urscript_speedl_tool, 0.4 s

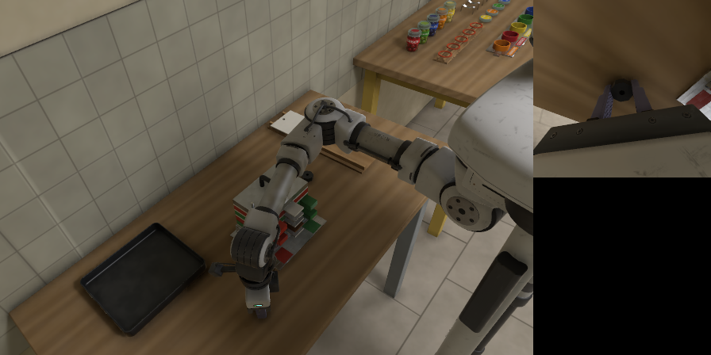R -73 840 438, 0 100 0, -6 0 100, 32. Base. Camera 856, -5 70 71, 100 7 0

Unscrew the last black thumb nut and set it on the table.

speedl(in_tool([0.000, 0.000, 0.000, 0.00, 0.01, 0.00]), a=5)
rq_move(147)
set_base([0.000, 0.000, 0.000])
